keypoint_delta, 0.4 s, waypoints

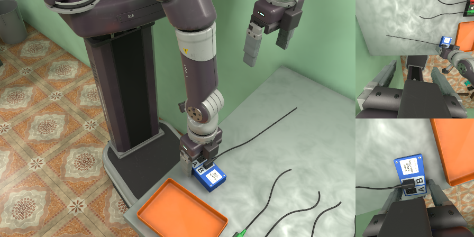R 57 696 441, 0 100 0, -79 0 -61, 72. L 199 429 564, 0 100 0, -81 0 -59, 94. Camera 1519, 0 76 65, 100 0 0

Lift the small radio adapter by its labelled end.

R500500500473501479527501520 L500500500
